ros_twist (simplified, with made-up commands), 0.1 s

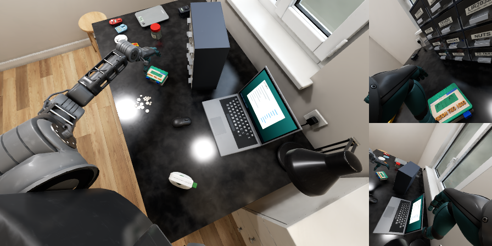R 537 -118 556, -1 0 -100, 76 65 -1, 44, tips 15 17 124, 21 76 125, 4 76 125, -13 77 121. L 496 621 106, 5 2 -100, -94 -33 -5, 96, tips 15 25 116, 21 -118 116, 4 -119 118, -12 -120 114. Base. Head 47 69. Camera 198 41 806, 25 26 -93, 73 -69 0

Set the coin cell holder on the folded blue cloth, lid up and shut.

right_twist: {linear: {x: 0.000, y: 0.000, z: 0.000}, angular: {x: 0.00, y: 0.00, z: 0.00}}
right_gripper: {position: 0.044}
right_thumb: {thumb_x: 0.000, thumb_y: 0.000, thumb_z: 0.000}
right_index: {index_x: 0.000, index_y: 0.000, index_z: 0.000}
right_middle: {middle_x: 0.000, middle_y: 0.000, middle_z: 0.000}
right_ring: {ring_x: 0.000, ring_y: 0.000, ring_z: 0.000}
left_twist: {linear: {x: 0.010, y: -0.034, z: -0.107}, angular: {x: 0.02, y: -0.02, z: -0.04}}
left_gripper: {position: 0.096}
left_thumb: {thumb_x: 0.000, thumb_y: 0.000, thumb_z: 0.000}
left_index: {index_x: 0.000, index_y: 0.000, index_z: 0.000}
left_middle: {middle_x: 0.000, middle_y: 0.000, middle_z: 0.000}
left_ring: {ring_x: 0.000, ring_y: 0.000, ring_z: 0.000}
cmd_vel: {linear: {x: 0.000, y: 0.000}, angular: {z: 0.00}}
head: {pan: 0.00, tilt: 0.00}
